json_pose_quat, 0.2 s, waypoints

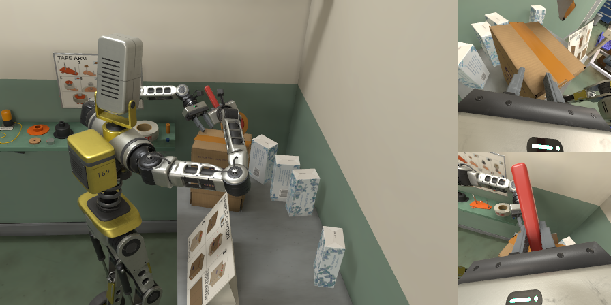R 453 -70 514, 42 84 -35, 88 -28 39, 22. L 505 55 342, 2 -88 -48, -100 -2 0, 40. Base. Camera -600 -1294 1400, 56 61 -56, 76 -65 7
{"right": {"position": [0.453, -0.070, 0.514], "rotation": [0.189, -0.592, -0.568, -0.540], "gripper": 0.022}, "left": {"position": [0.505, 0.055, 0.342], "rotation": [0.357, 0.613, -0.602, 0.367], "gripper": 0.040}, "base": [0.000, 0.000, 0.000]}

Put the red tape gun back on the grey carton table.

{"right": {"position": [0.460, -0.130, 0.476], "rotation": [0.185, -0.626, -0.591, -0.474], "gripper": 0.000}, "left": {"position": [0.504, 0.055, 0.329], "rotation": [0.352, 0.618, -0.608, 0.354]}}
